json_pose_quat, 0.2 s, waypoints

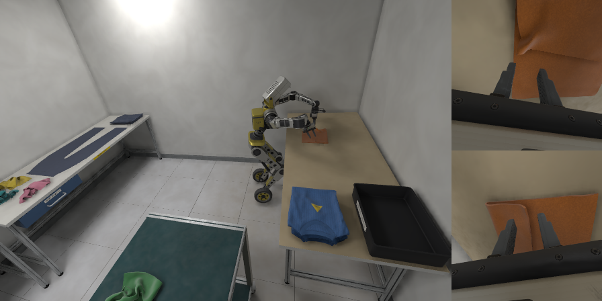R 417 -210 866, 42 -9 -90, -88 19 -43, 36. L 495 10 871, -2 -19 -98, -33 -93 18, 36. Base. Camera -172 -1970 1913, -11 84 -54, 99 5 -13
{"right": {"position": [0.417, -0.210, 0.866], "rotation": [0.140, -0.612, 0.759, -0.171], "gripper": 0.036}, "left": {"position": [0.495, 0.010, 0.871], "rotation": [0.094, 0.981, -0.169, 0.009], "gripper": 0.036}, "base": [0.000, 0.000, 0.000]}

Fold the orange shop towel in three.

{"right": {"position": [0.411, -0.209, 0.867], "rotation": [0.127, -0.615, 0.763, -0.154]}, "left": {"position": [0.488, 0.012, 0.873], "rotation": [0.083, 0.992, -0.095, 0.003]}}
